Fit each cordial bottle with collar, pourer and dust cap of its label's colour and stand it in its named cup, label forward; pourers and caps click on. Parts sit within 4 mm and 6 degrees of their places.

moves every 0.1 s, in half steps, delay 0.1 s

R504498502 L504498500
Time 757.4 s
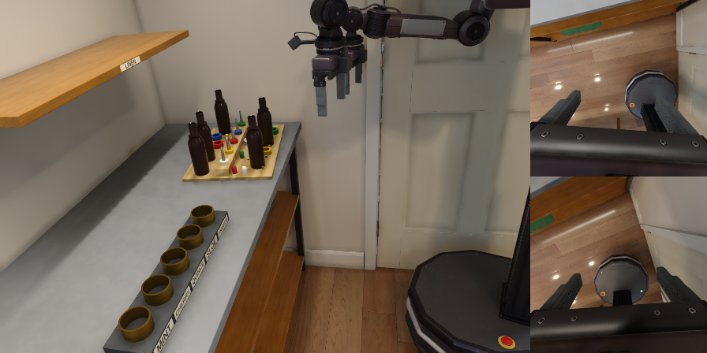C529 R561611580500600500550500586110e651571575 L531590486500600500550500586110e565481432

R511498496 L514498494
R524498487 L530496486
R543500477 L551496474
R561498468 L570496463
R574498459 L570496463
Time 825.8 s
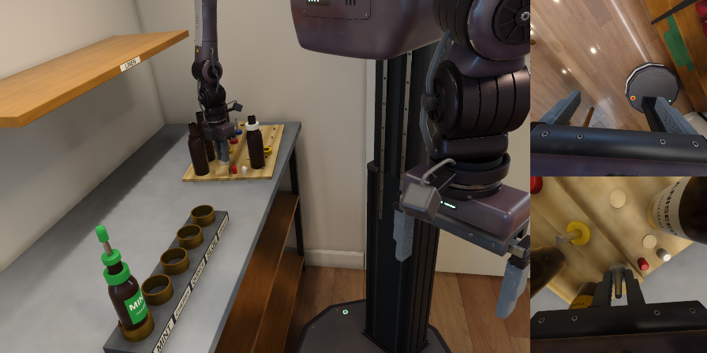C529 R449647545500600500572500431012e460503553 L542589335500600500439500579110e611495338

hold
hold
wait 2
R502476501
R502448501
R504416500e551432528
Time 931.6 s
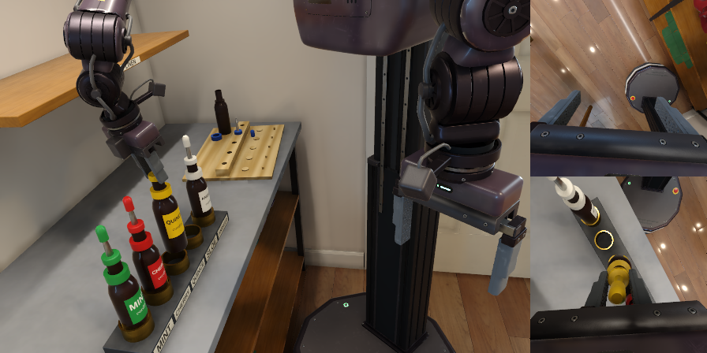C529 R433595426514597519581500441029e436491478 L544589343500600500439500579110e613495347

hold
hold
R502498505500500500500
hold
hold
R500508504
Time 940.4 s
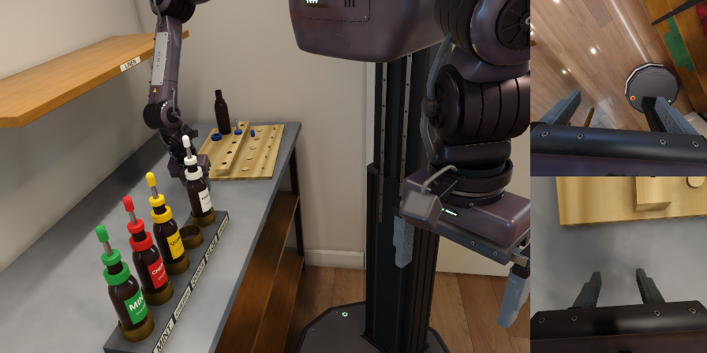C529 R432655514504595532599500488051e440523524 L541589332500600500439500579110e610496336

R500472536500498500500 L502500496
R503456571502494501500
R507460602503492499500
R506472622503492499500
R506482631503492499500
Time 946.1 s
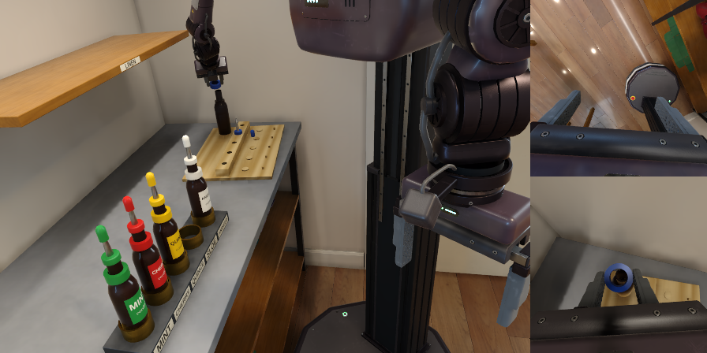C529 R441606623492572569599500512041e467485553 L541589332500600500439500579110e610495336

R505502503504500502500
hold
hold
hold
hold
R504506500
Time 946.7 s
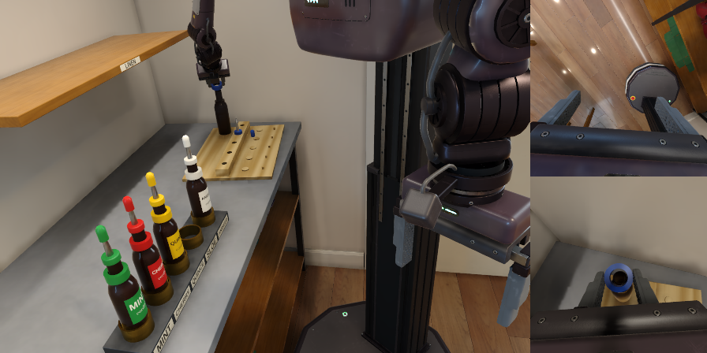C529 R442607624491570571599500512041e465487553 L541589332500600500439500579110e610495336

R504512500
R504514500
R503512499
R503506504498500499500
R502502510494500499500
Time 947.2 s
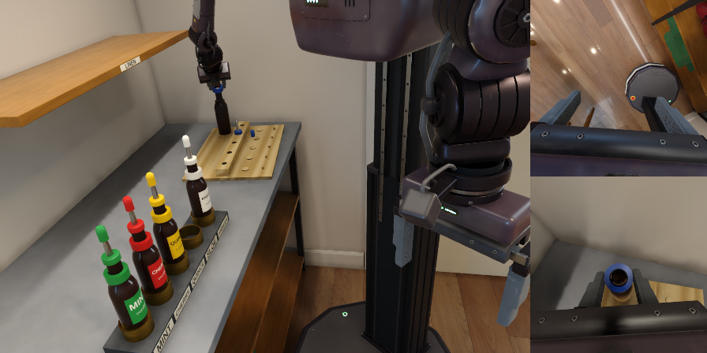C529 R442610624492570571599500512041e464490552 L541589332500600500439500579110e610495336

R502502510485502499500
R504502506474502498500
R503502504466500496500
R502504501464498496500
R502506501468500497500
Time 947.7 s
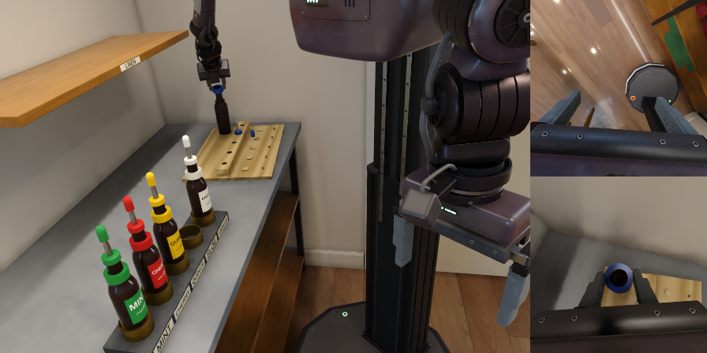C529 R442611626494582557599500511041e465489552 L541589332500600500439500579110e610495336

R503512499472500497500
R502524496
R502532496496500500500
R503530499
R502524501500500500516
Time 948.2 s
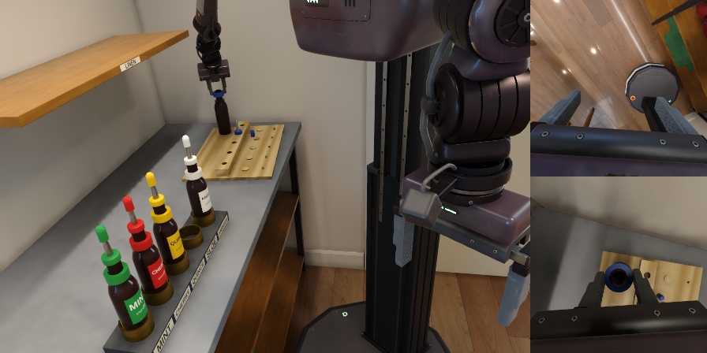C529 R442617625495591540599500511041e463494552 L541589332500600500439500579110e610495336

R504512500
hold
hold
hold
hold
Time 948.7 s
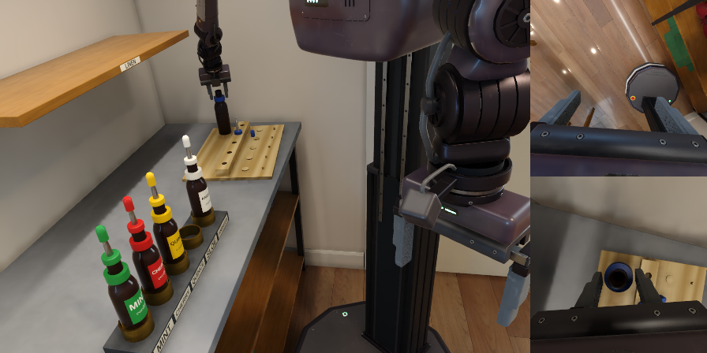C529 R442620625496591540599500511054e462497552 L541589332500600500439500579110e610495336

hold
hold
R502478501
R503456499
R506452496
R511462487496500500474
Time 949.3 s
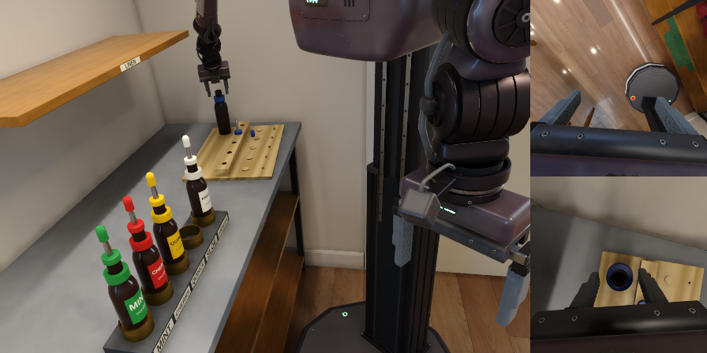C529 R442616626496591540599500511057e463493552 L541589332500600500439500579110e610495336

R530476463485498499500
R547494438477496497500
R555518425473496496500e500482496
R557540426471496495500e490510497
R545572442477496497500e479548498
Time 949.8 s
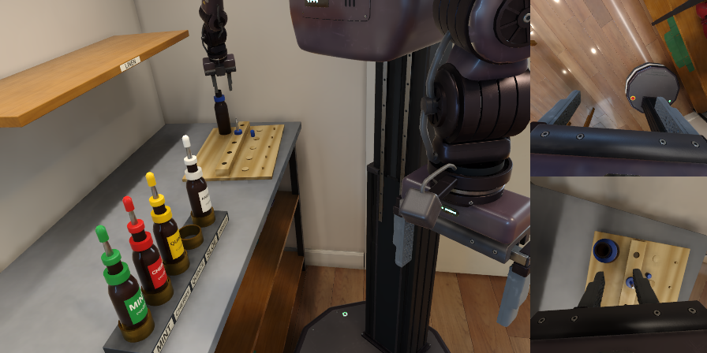C529 R450612614496596526599500513034e466483552 L541589332500600500439500579110e610495336

R528592462485498499500e470584498
R514584480e475582496
R507560495498500499500e483560494
R504528500
R504506500
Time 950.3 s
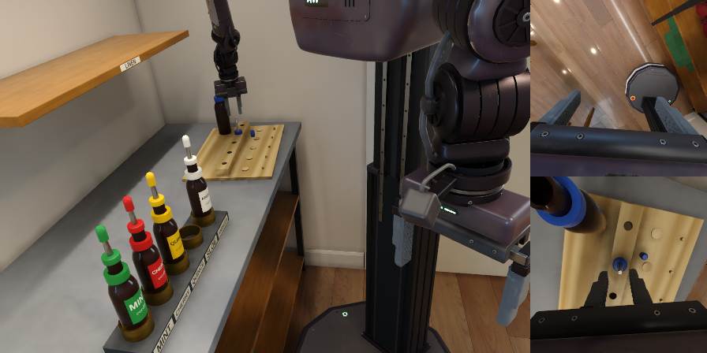C529 R457632604498599514599500515031e460500551 L541589332500600500439500579110e610495336

R503496499499500502500
hold
hold
R502516501
R502536501
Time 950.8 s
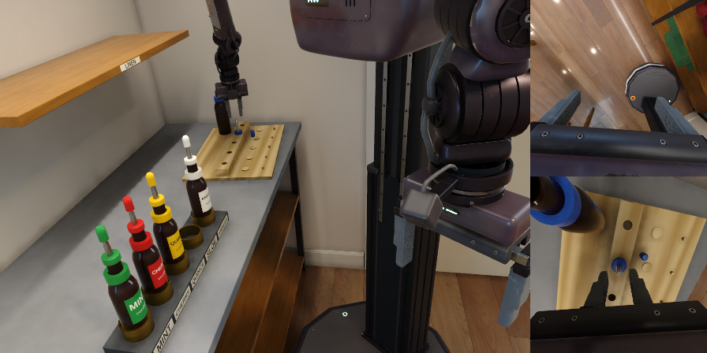C529 R457633604498599513599500515031e460502551 L541589332500600500439500579110e610495336

R502550501
R502554501
R503544499
R503528499
R502512501
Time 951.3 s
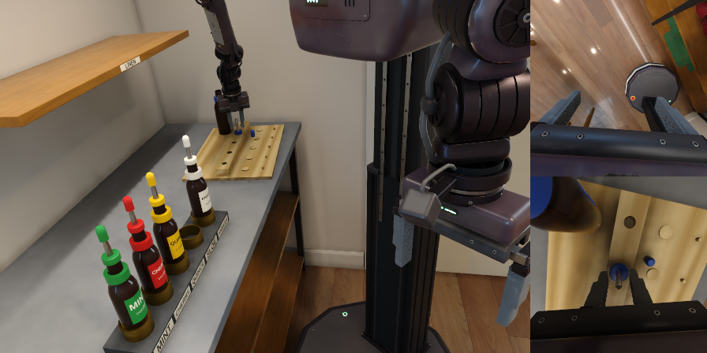C529 R457645604498599513599500515031e460516549 L541589332500600500439500579110e610495336

hold
hold
R503498499500500500470
hold
hold
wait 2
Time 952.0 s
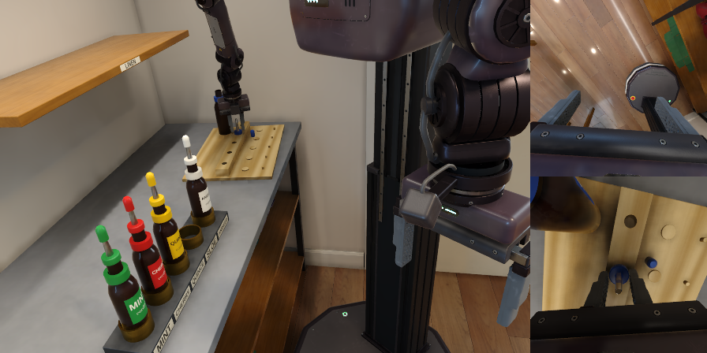C529 R457647604498599513599500515031e460518549 L541589332500600500439500579110e610495336

hold
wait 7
R503498499
hold
hold
R502474501
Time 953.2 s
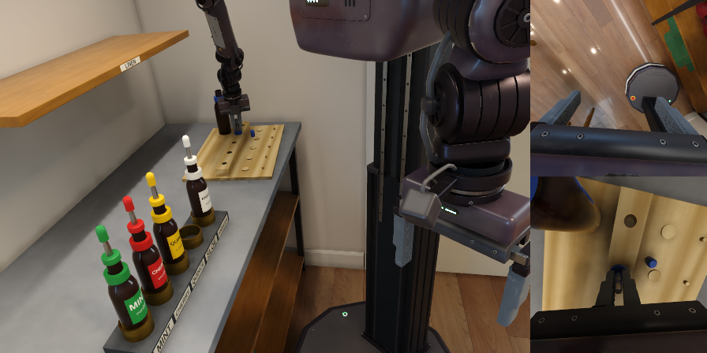C529 R457647604498599513599500515011e460517549 L541589332500600500439500579110e610495336

R502446501
R501414503500498500500
R499390506500494500500
R497376519500486500500
R496378534500476500500
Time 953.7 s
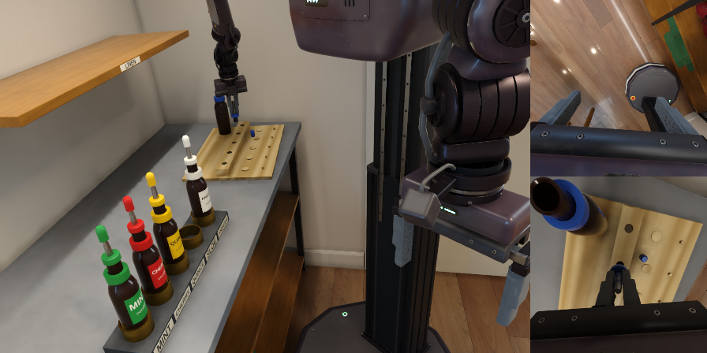C529 R456626605497599514598500519011e461499551 L541589332500600500439500579110e610495336

R499388560500462500500e500454491
R502406577498450499500e487504491
R500436576500450500500e485546499
R496464570502456501500e496582509
R485480553500456500500e508594515 Le500496500
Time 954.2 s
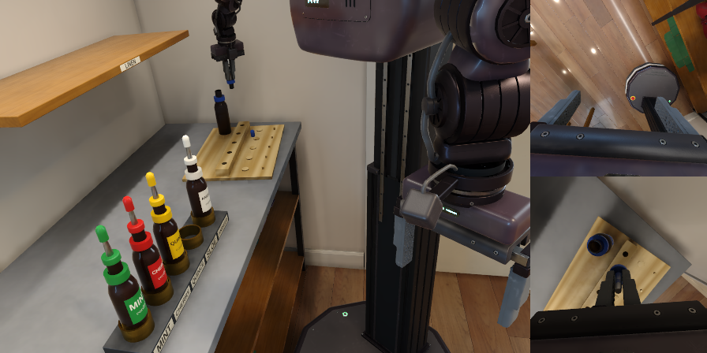C529 R456602623492599513584499555011e460491550 L541589332500600500439500579110e610495336

R456488521497452501500
R439496496497452501500
R444506483499460502500
R462506483502472501500
R481502488502486501500
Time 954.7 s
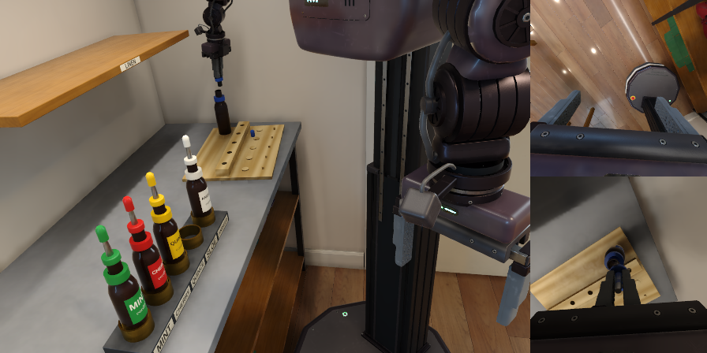C529 R443601626489599508555500584011e462506552 L541589332500600500439500579110e610494336

hold
hold
hold
hold
R503506499
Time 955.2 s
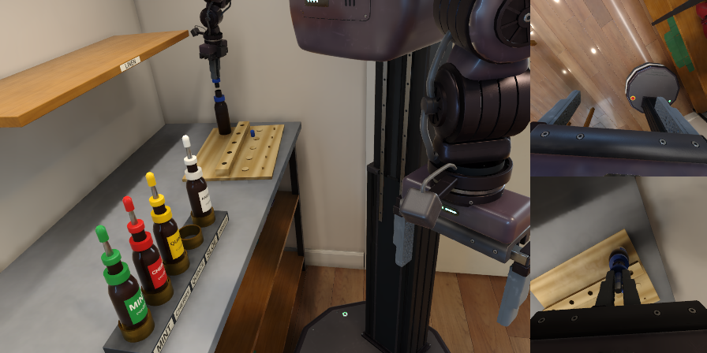C529 R442601625488599508552500586011e461504552 L541589332500600500439500579110e610495336

R503514499
R503524499
R504528500
R504518502
hold
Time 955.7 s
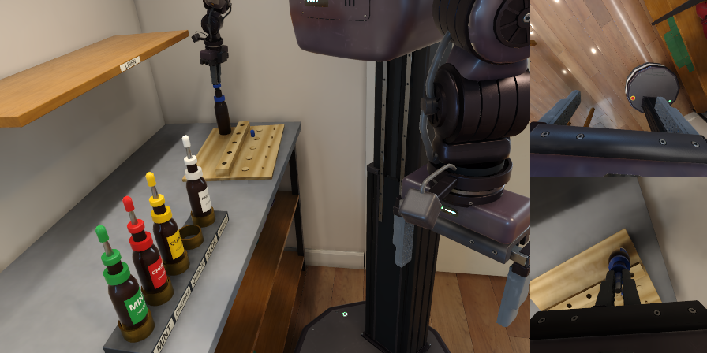C529 R442607625488599508552500585011e462509552 L541589332500600500439500579110e610494336

hold
hold
R504512500
R504524500e513524509
R504526500e514522507
R504522500e511518505
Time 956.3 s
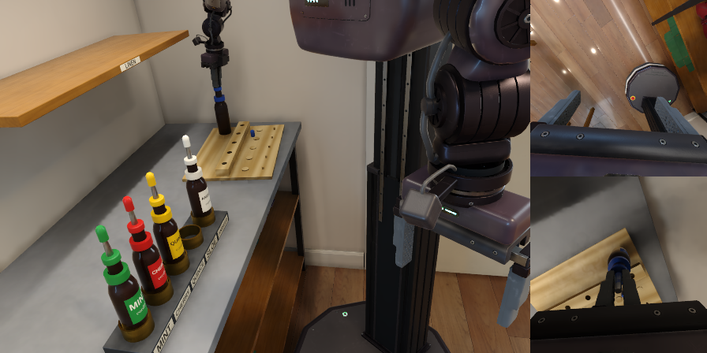C529 R442610625488599508552500586011e464512553 L541589332500600500439500579110e610494336

R504526500e509520504
R504530500e509520504
Re507518504
R503526499496500498500
R503516499
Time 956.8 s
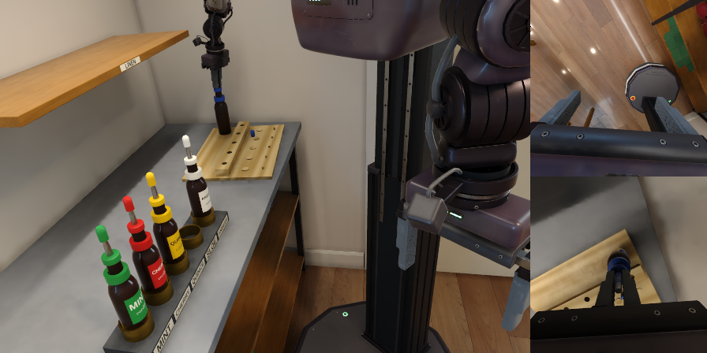C529 R442610625487599509552499586011e466514553 L542589331500600500439500579110e609494336

R504504500
R503494499
R503486499
R504484497
hold
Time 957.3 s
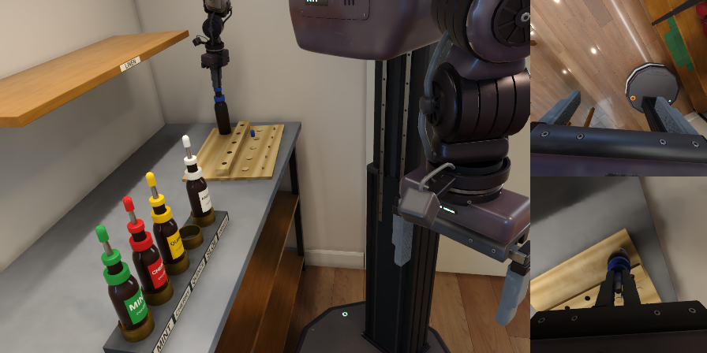C529 R442609625488599507552500586011e464512553 L541589333500600500439500579110e609494336

hold
hold
hold
hold
hold
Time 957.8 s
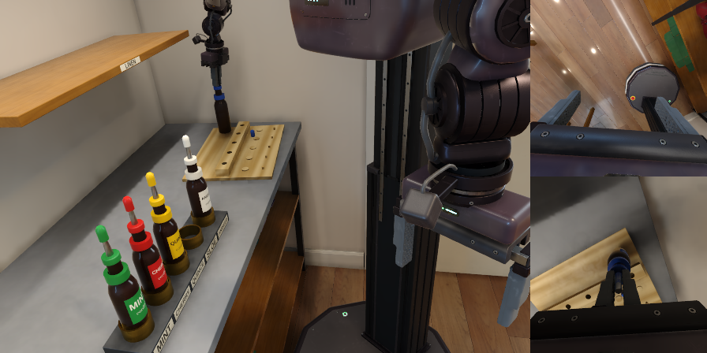C529 R442608625488599507552500586011e464511553 L541589332500600500439500579110e609494336

hold
hold
R501496498501500503500
R501500498
R501504498501500503500
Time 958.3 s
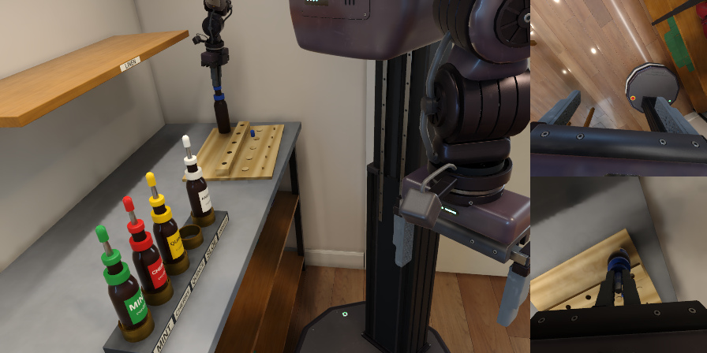C529 R442608625487599507552500586011e463511553 L541589332500600500439500579110e609494336

R501506498502500501520
R503502499
hold
hold
hold
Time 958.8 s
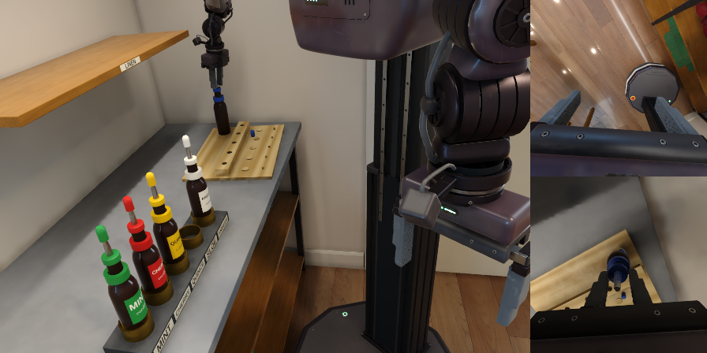C529 R442609625487599508552500586031e463510552 L541589332500600500439500579110e609494336

R503500499
hold
hold
hold
R503474499499502502500
R507448499499504502500
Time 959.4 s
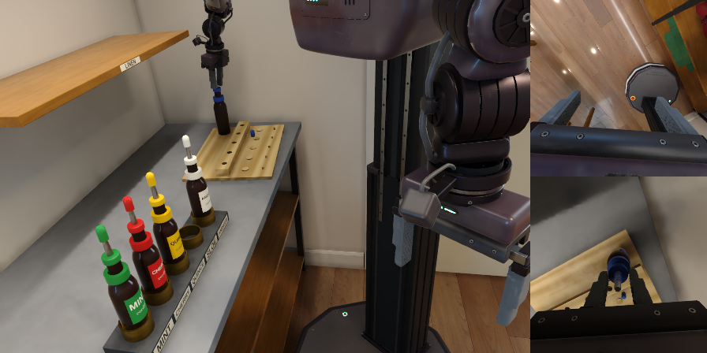C529 R442609625487599508552500586031e463510552 L541589332500600500439500579110e609494336

R520430496500518500500e475432487
R536428496500536500500
R552448504500556500500
R567476518500574500500
R577496530500586500500
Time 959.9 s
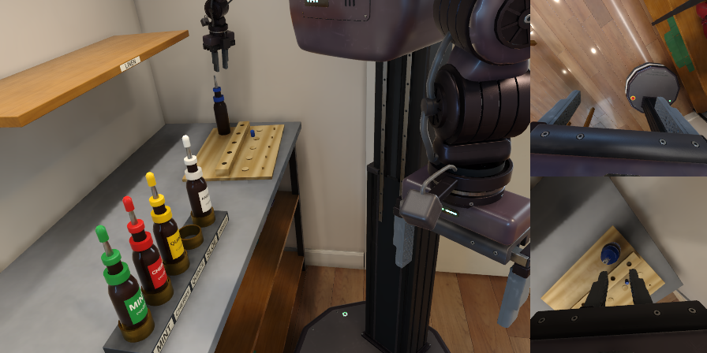C529 R450594625490599512577500563031e458495549 L541589332500600500439500579110e610494336

R580506536500592500500
R581512534500594500500
R580516529500592500500
R573520510502586501500
R563526487502584501500
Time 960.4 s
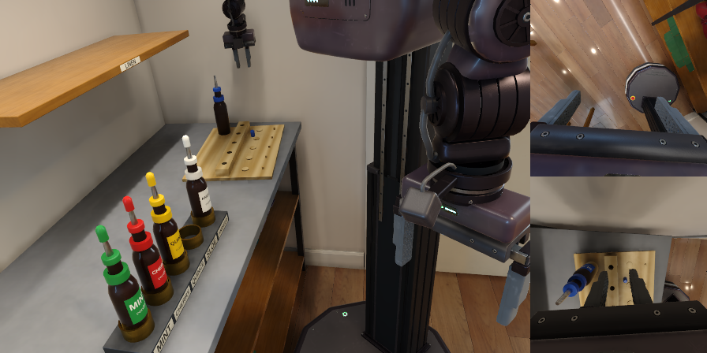C529 R471597634503599516599500483031e462505552 L541589333500600500439500579110e610494336

R532536458502586501500
R505548433500588500500e473460482 Le501500498
R487568419498588499500
R479592418499592497500
R476610432501576498500
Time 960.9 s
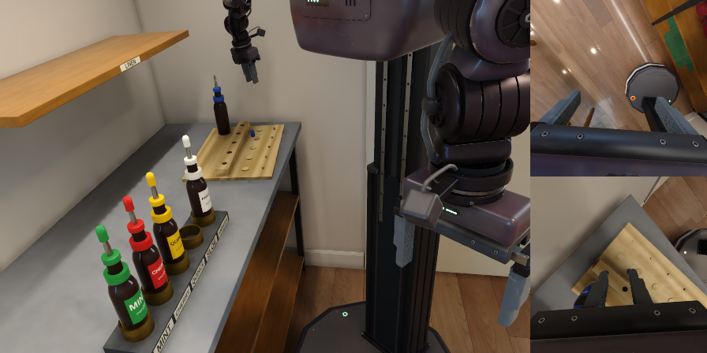C529 R475611619514599509555500416031e459500550 L541589332500600500439500579110e609494336

R481616453500556500500
R489618468500538500500
R494614481500524500500
R496590489500512500500
R499560493502504501500
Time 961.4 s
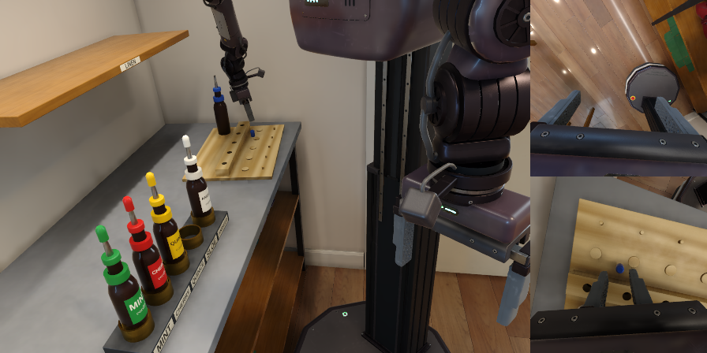C529 R471642609518598502516499401031e464516552 L541589333500600500439500579110e610495336

R499528497
hold
hold
hold
hold
hold
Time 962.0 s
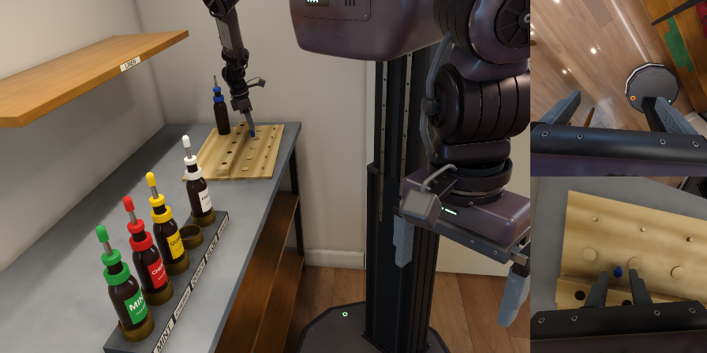C529 R471648608517598503515500401031e468524552 L541589332500600500439500579110e610494336

R504500502
hold
hold
hold
R500514500
R500526500
